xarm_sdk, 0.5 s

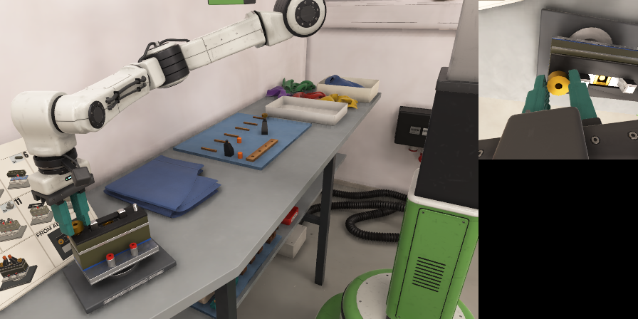R 540 610 1002, -1 -1 -100, 0 -100 1, 27. Base. Camera -35 934 1397, 47 -78 -42, -86 -50 -3
arm.set_servo_cartesian([539.8, 609.8, 1001.8, 179.7, 0.4, 0.3])
arm.set_gripper_position(242)
base.move(0.0, 0.0, 0.0)

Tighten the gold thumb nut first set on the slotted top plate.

arm.set_servo_cartesian([540.5, 610.6, 1002.3, 179.8, 0.1, -52.6])
arm.set_gripper_position(4)
